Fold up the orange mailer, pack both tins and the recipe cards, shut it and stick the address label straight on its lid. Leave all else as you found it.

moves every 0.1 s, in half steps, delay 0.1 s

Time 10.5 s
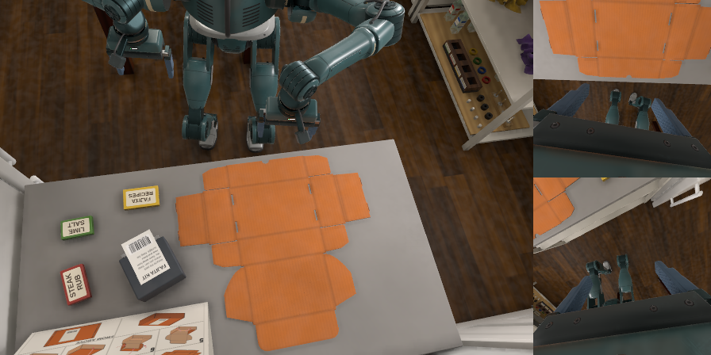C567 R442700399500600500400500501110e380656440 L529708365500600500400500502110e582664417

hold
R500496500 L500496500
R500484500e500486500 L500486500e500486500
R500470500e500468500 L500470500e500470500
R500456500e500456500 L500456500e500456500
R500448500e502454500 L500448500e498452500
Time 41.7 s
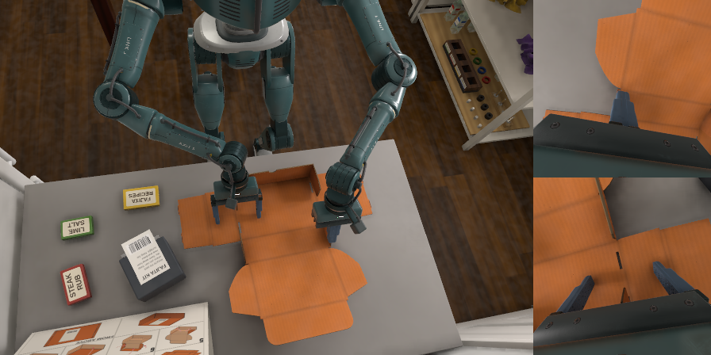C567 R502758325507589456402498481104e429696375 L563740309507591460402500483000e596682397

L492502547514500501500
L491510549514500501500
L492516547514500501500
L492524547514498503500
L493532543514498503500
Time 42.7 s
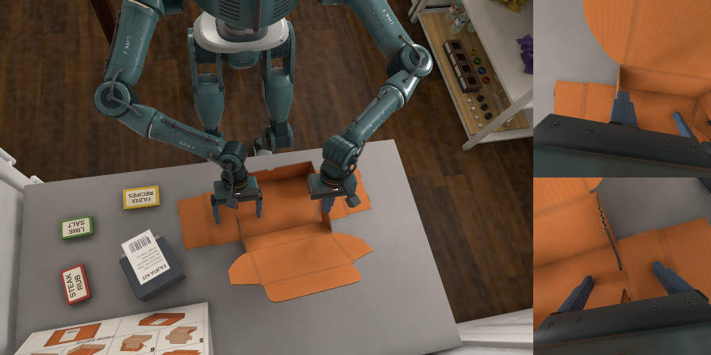C567 R502758325507589455402498481104e429696375 L560737326505595470402500483000e603681401

R492534498495498495488
R493524492487494493476
R495514487481492492500e473504511
R499506487479490493460
R499506494485492495460
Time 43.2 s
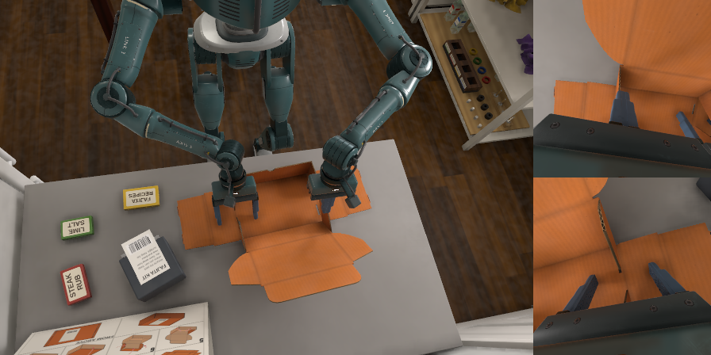C567 R502756323512584448403500477076e426695376 L560737326505595470402500483000e603681401

R498512498491496496460
R498514498494500499460
R498516498496500499460
R498516500498500500460
R498516500498500500460
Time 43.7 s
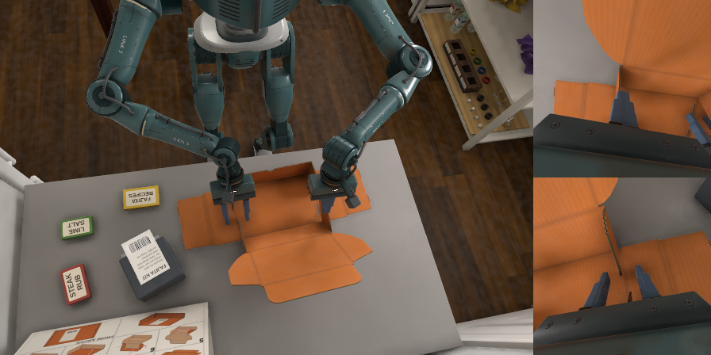C567 R502756322514582445403500475036e424696376 L560737326505595470402500483000e603681401

hold
hold
hold
hold
hold
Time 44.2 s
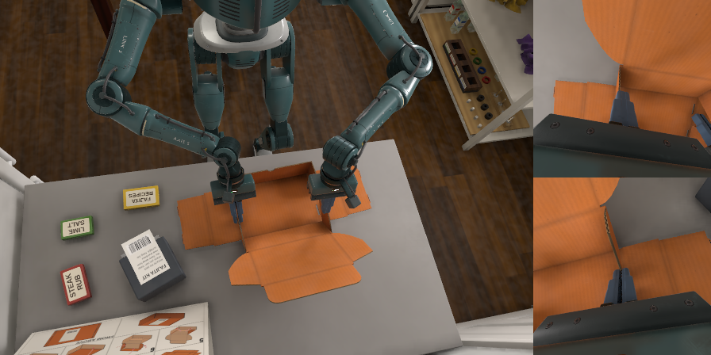C567 R502756323514582445403500476002e425696376 L559737326505595470401500483000e603681401

hold
hold
R501504496500500500500
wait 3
R500502498
hold
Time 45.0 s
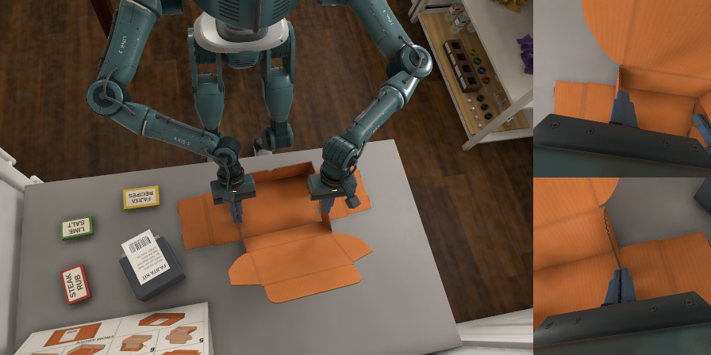C567 R502755323513582444403500476002e425696376 L559737326505595470402500483000e603681401

hold
R503504497502500500500
hold
R503504497502500500528
hold
hold
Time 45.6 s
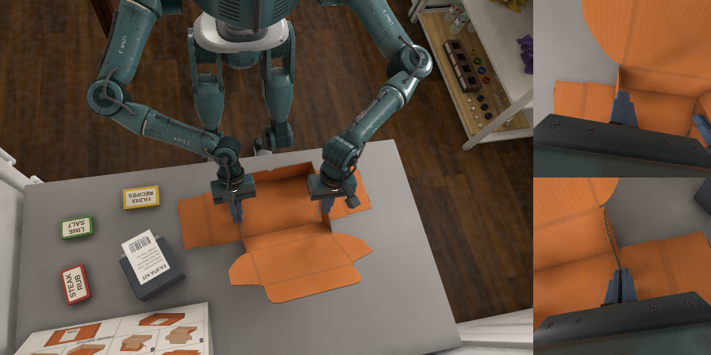C567 R502755323513582445403499476012e425696376 L559737326505595470402500483000e603681401

R501504496500500500500
hold
hold
L505532507504494501500
L503528513502486500500
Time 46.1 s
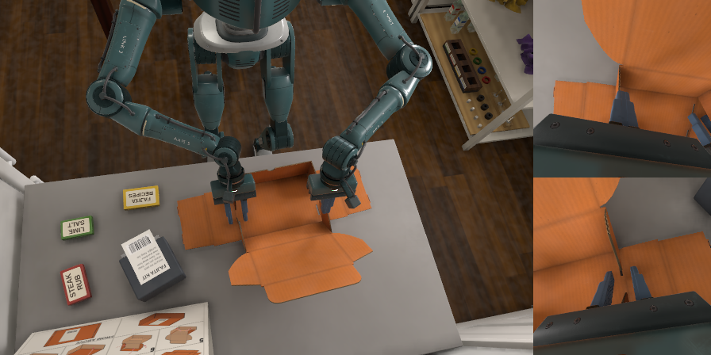C567 R502755323513582445403499476030e425696376 L559737326505595470402500483000e603681401

L502526521500486498500
L500526527500492498500
R500504498 L499528531498496498500
L499530531496498499500
L499530531494498499500
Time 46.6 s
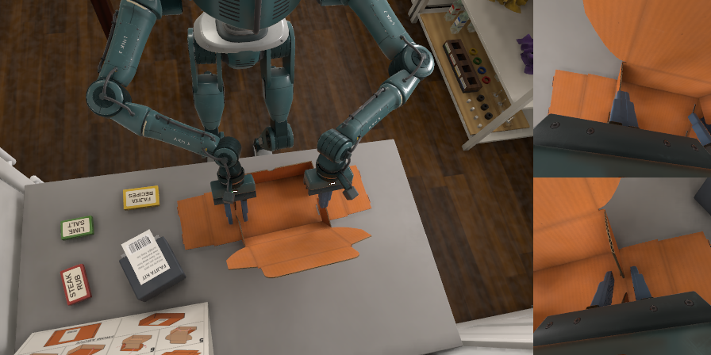C567 R502755322513582445403499476030e425695376 L558738332508594468403500475000e606683404

L498532526493500496500
L499532524493500496500
L498532520493500496500
L501526513494498499500
hold
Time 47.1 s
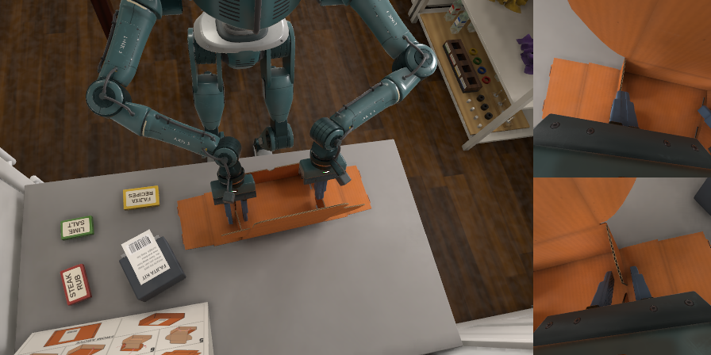C567 R502755322513582445403499476030e425695376 L557743338510591461403500476000e609686407

L504514501
hold
hold
hold
R498522498498498498492
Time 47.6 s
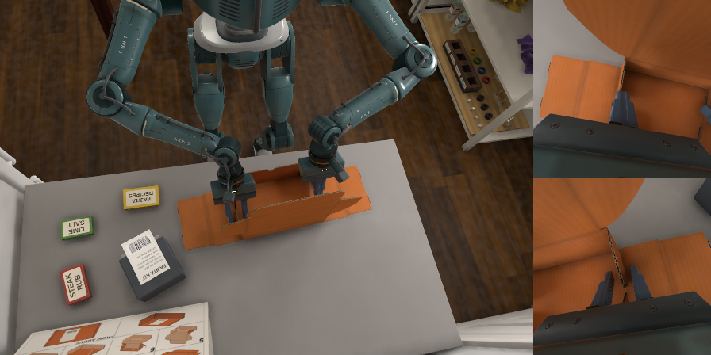C567 R502755322513582445403499476030e425695376 L557743339510591460403499475000e610686407

R496538499497498497470
R493540503
hold
hold
hold
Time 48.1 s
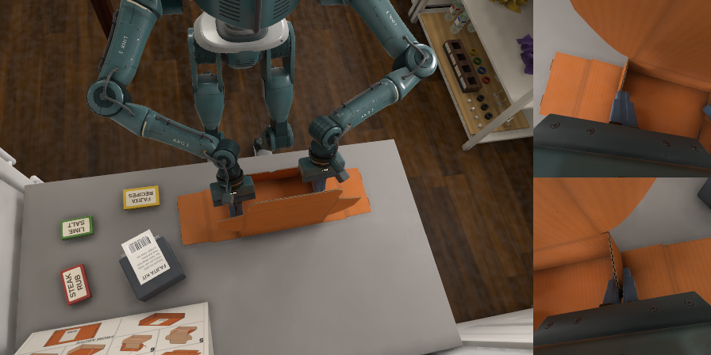C567 R502757322513582444403499476003e425696377 L557744339510591460403499475000e610687407

hold
hold
hold
R500502498500500500500
hold
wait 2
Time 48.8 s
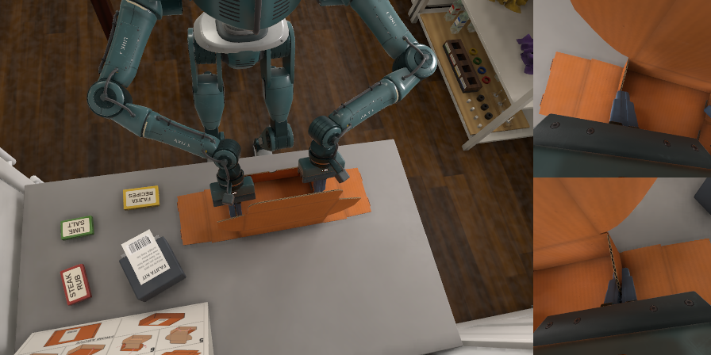C567 R502757322512582444403498476003e425696377 L557744339510591460403500475000e610687407

R500502498500500498510
hold
R500504498
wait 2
R500510502 L502508498
R499516506498502498500 L501506496
R498514508498504498500
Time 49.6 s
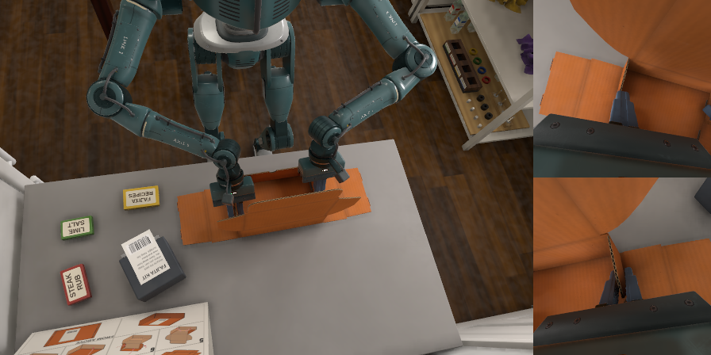C567 R502757322513582445403500476013e425697377 L557744339510591460403500475000e610686407

R496510507500506500500 L503504495
R497508503500504502488
hold
L502506498
hold
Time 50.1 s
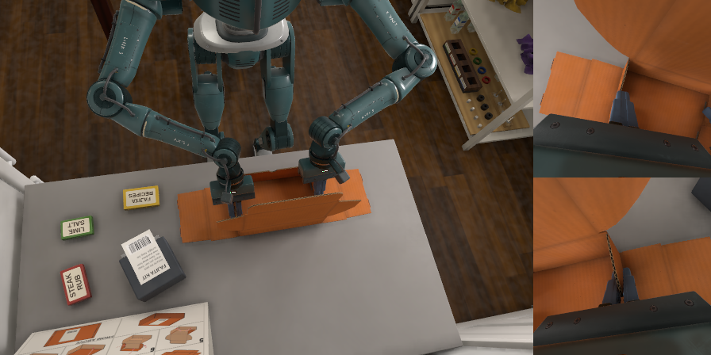C567 R501757323512583445402500479003e425697377 L557743338510591460403500475000e609686407

hold
hold
R500502498500500500500
hold
hold
hold
R500500500500500500500
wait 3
R500500498500500500510
hold
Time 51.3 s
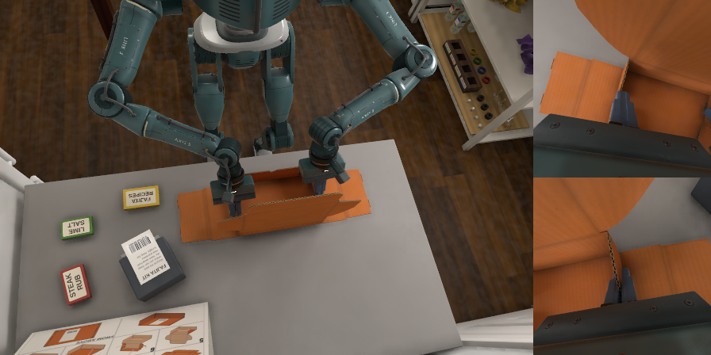C567 R501757323511583445402498478003e425697377 L557743338510591460403500475000e609686407

hold
hold
hold
R500504500500502498500
R499506504499504496500
R499504506
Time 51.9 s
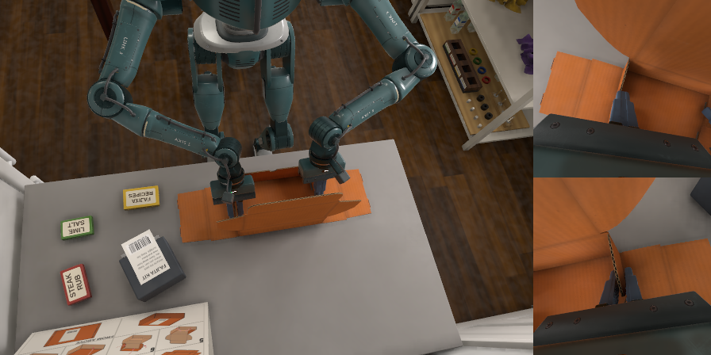C567 R501756323511583445402499479013e425697377 L557743338510591460403500475000e609686407

R499504506498504500500
R499506504498502500488
hold
R500508502500500500500
hold
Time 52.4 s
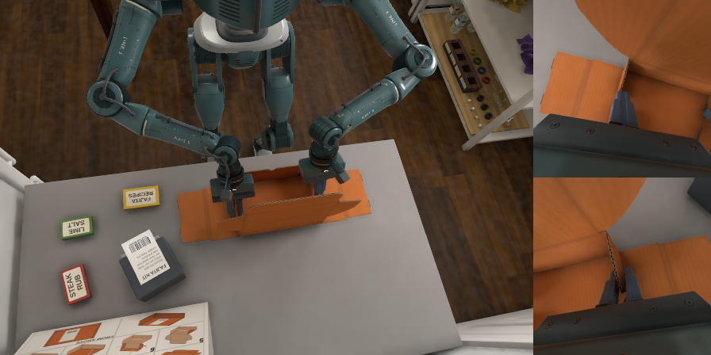C567 R501756323511582444402500481013e424697377 L557743338510591460403500475000e609686407

hold
hold
hold
hold
hold
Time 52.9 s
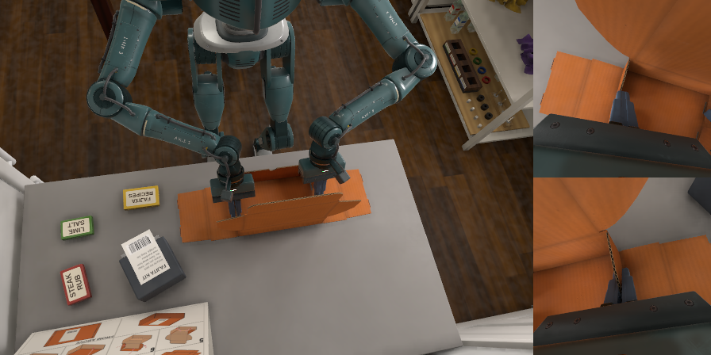C567 R501756324511582444402499480003e425697377 L557743338510591460403500475000e609686407

hold
L508480508506506501500
L519458514512512503500
L548462515512510503500
L577486515
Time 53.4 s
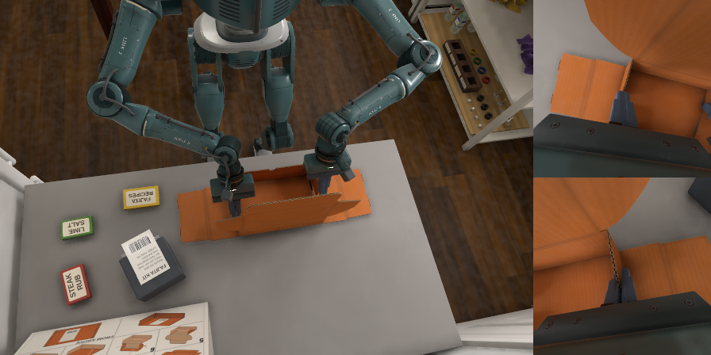C567 R501756323511582445402500480003e424697377 L562737340507593465402500481000e614683410

L599504515504502501500
L607514515
L605528515e546490559
R500506500 L599540515e537496555
L593554516
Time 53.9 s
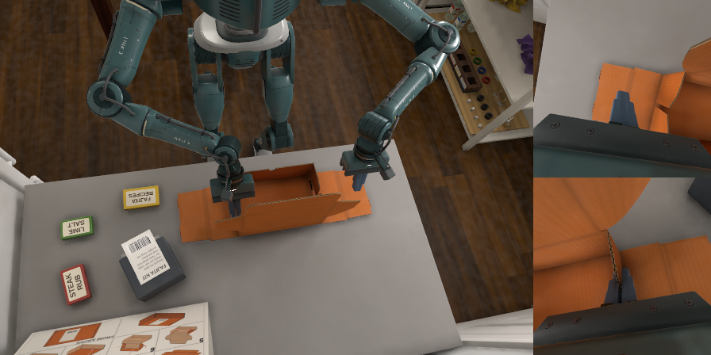C567 R501756323511582444402500480003e424697377 L588742344506594466402500482000e626681425

L585564514
L555566510
L524560503
L504544501
L502526500
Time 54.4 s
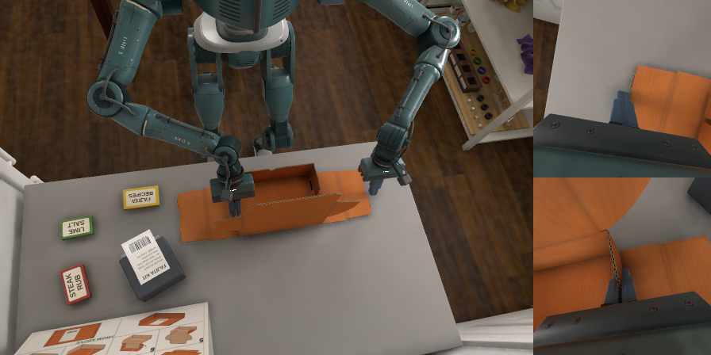C567 R501756323511582444402500480003e424697377 L600757347506594467402500482000e628686430

L500512500
hold
hold
R502506500 L491504494
R504506501 L484504488500502500500
R506506501 L477502485
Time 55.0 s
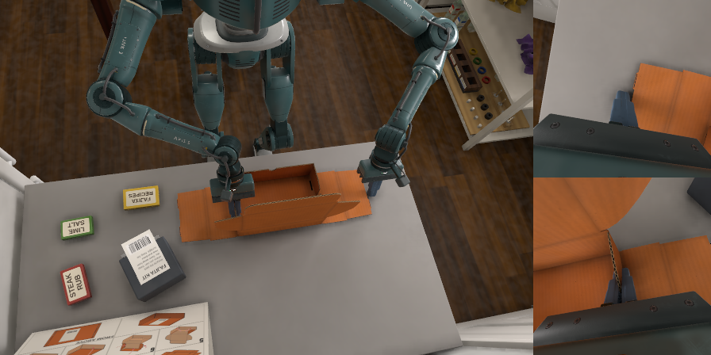C567 R501756324511582444402500481003e425697377 L600758347507594467402500481000e627686429

R508506502 L477502485
L482502488500502502500
hold
hold
hold
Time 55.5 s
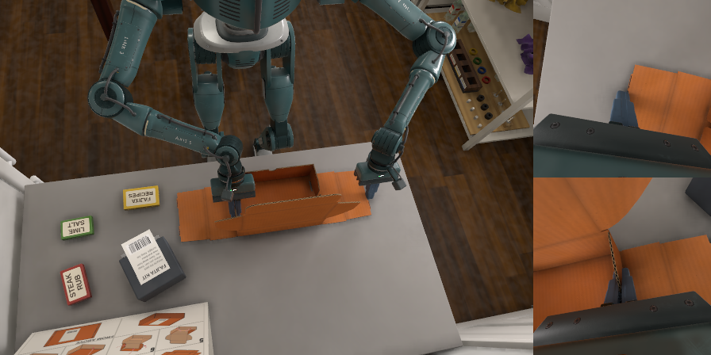C567 R501756323509582444402499482003e425697377 L598758345507594467402501482000e626687428

L485498495
L483494494
L482486496
L482480496
L480474496
L479470495
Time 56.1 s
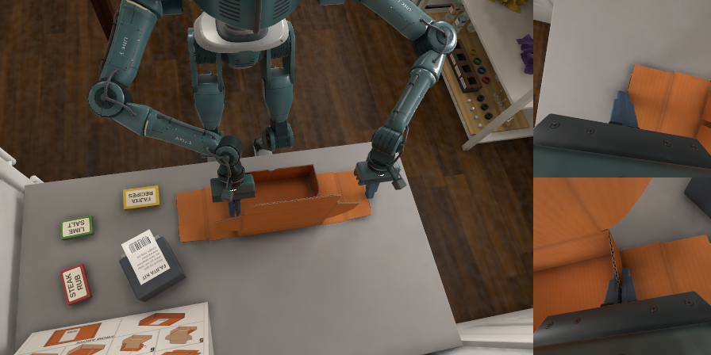C567 R501756323509582444402498482003e425697377 L597755344507594467402501482000e626686427

L477468495e501486494
L475470494e500486492
L471474494e498486489
L469474493e496492489
L465478492
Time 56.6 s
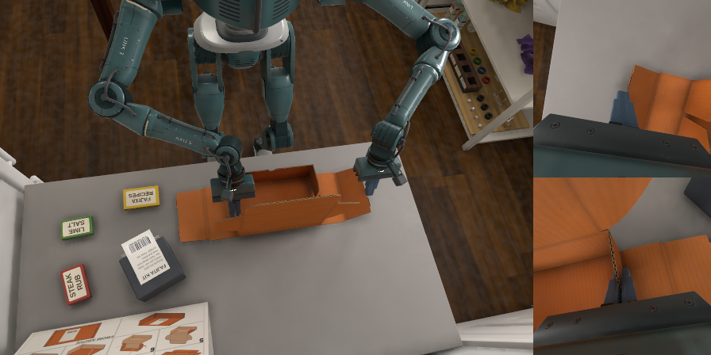C567 R501756323509582444402498482003e425697377 L594748344507594467402501482000e626682426

L466482495
L475492494
hold
hold
hold
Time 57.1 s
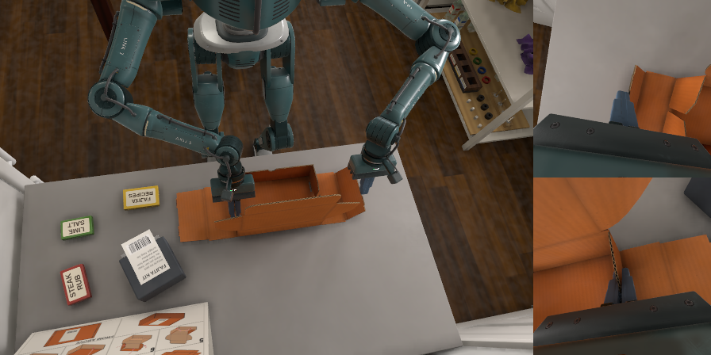C567 R501756323509582444402498482003e425697377 L589744343506594466401500483000e626682424

L522506503498504508500
L545512508497506516500
R510506502 L554534508496506520500
L540556505497508522500
L520560502497508522500
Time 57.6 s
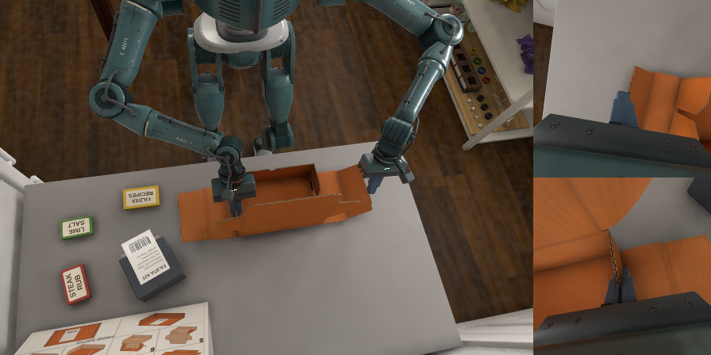C567 R502756324510582444402500481003e425697377 L597749344495593465401489487000e629684432

L502548498496506520500
L486526497497506516500
L475502494497506514500
L466486495497506512500
L462478494497506512500
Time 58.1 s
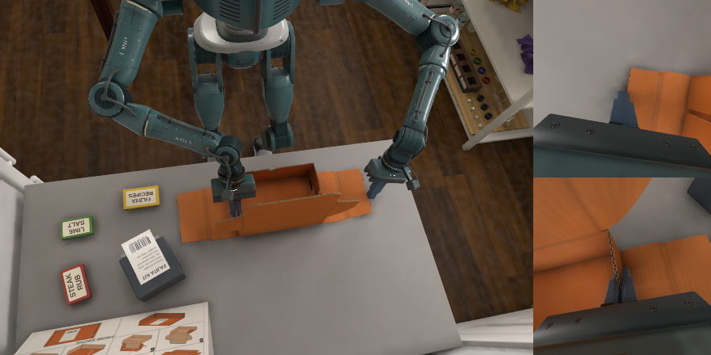C567 R501756323509582444402499482003e425697377 L598756344480590462403475492000e629687434

R507506504 L459472493499506512500
R507506504 L455470492499506512500
L441466489499508516500e495494487
L429464487498508520500e494494482
L421462485499508516500
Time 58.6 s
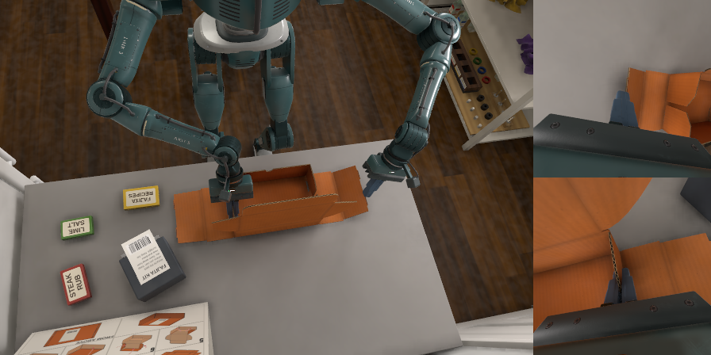C567 R499756323508582444401498483003e425697377 L590746342470587461406466497000e630684433

L426464484501506513510
L438464484503502505507
L450460483500500500517
L462468486496500499500
L472480488496500499524
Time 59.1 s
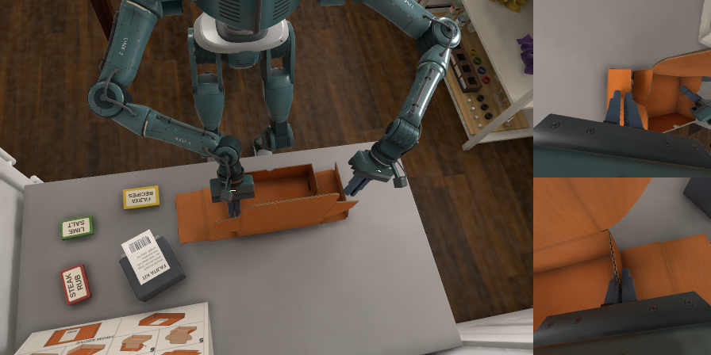C567 R501756323509582444402499482003e425697377 L575736338463585462408460500017e627683427

L480490489494500499500
L480496489494500501524
L476500489491502502500
L472504488491502504523
L465510484489502504500
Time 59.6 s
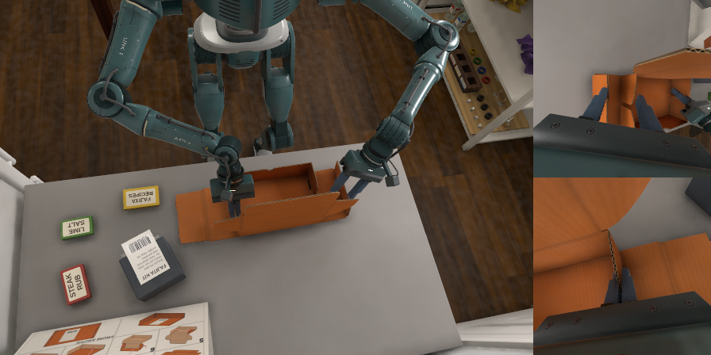C567 R501756323510582444402499482003e425697377 L569734336463582457408460503057e625684425

L459514483487500501508
L456518484488500499500
L458522485490500498496
L460526487490500498500
L463530490490500498494
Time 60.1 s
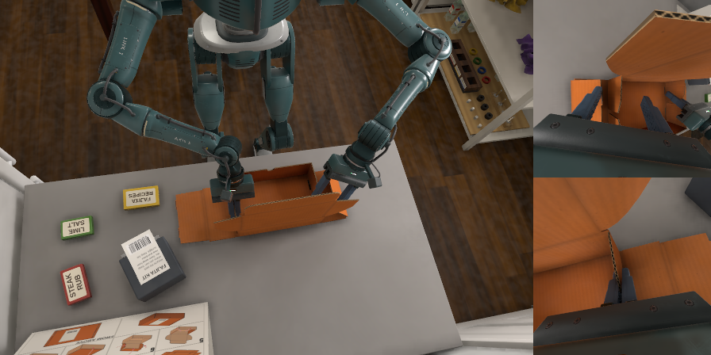C567 R501756323510582444402499482003e425697377 L557739332463578449408461507065e621689421

L473534494490496492500
L482536496490490481490
L492536500493484474500e478514481
L503536505500480471483
L511528506502478470500
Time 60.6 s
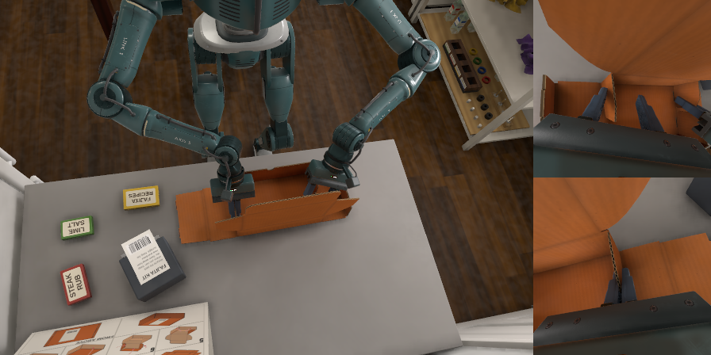C567 R501756323510582444402499481003e425697377 L553747331479578441403475501046e615694416

L514522509504478470476
L517512508504480472500
L520506504506482475486
L516502499503490484500
L511502498501496494496
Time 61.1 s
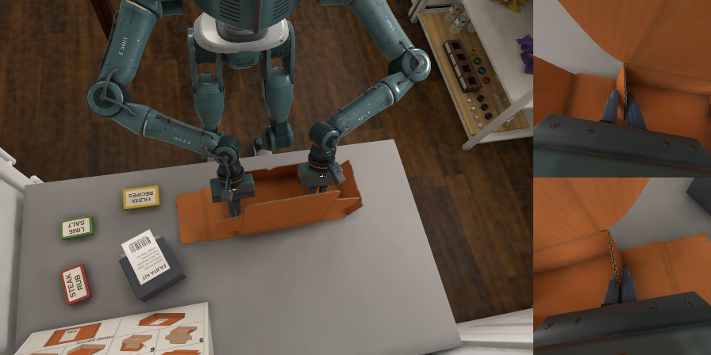C567 R501756323510582444402500481003e425697377 L557751333508582443401499484012e610695411

L509500498
L502498498500500500495
L502496498
L496494499
hold
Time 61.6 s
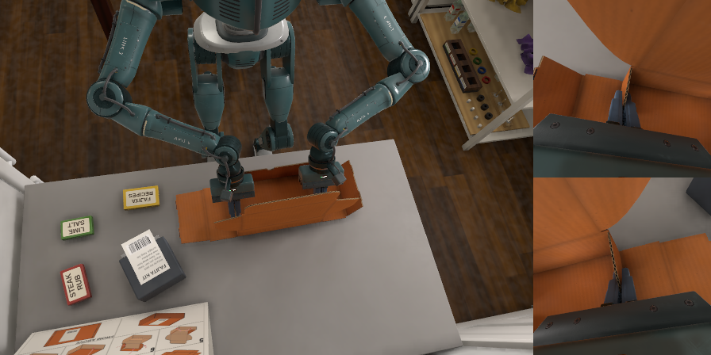C567 R501756323511582444402500481003e424697377 L559750333511582443402501483002e610695411

hold
hold
L496502499499502504518
L497498503501502504519
L497466516503498503500
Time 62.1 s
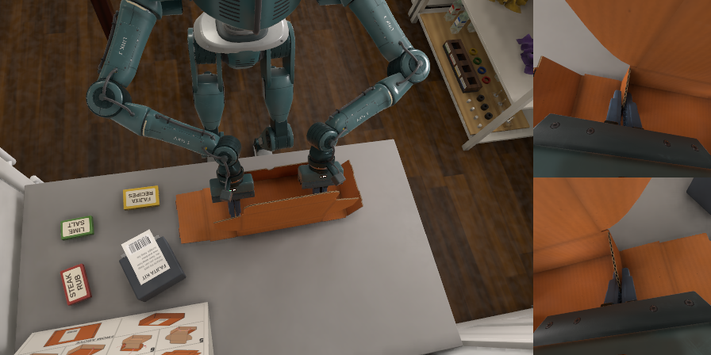C567 R501756323511582444402500481003e424697377 L558750333510582444401500483015e610695411

L500430529505496503500e520466502
L515424534507498508496
L540442533510502512488
L570470527512508519500
L587488523513512525491
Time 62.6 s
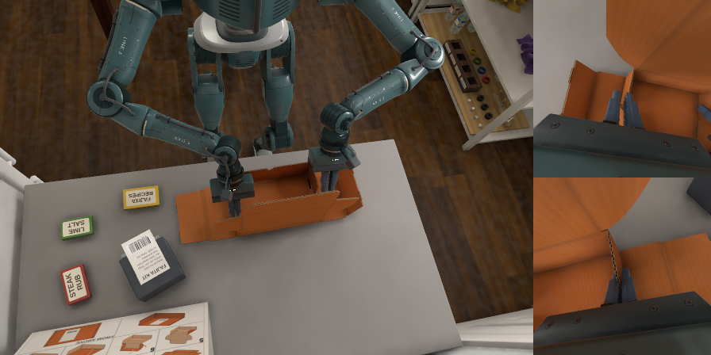C567 R501756323511582444402500481003e425697377 L566735341502586449402493484008e620687419

L591502522514514530500
L588508519512514531500
L579522515509514533500
L567532512507512534500
L545544508504512529500
